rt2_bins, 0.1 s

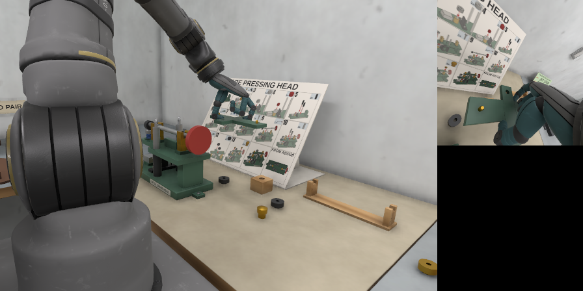R 455 206 994, 1 0 -100, 76 -65 1, 28, tips 14 13 91, 13 68 92, 5 38 52. Base. Camera -16 -294 1117, 63 73 -25, 76 -64 3

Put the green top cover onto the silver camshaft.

0 120 143 132 128 128 128 216 128 128 128 128 128 128 128 128 128 128 128 128
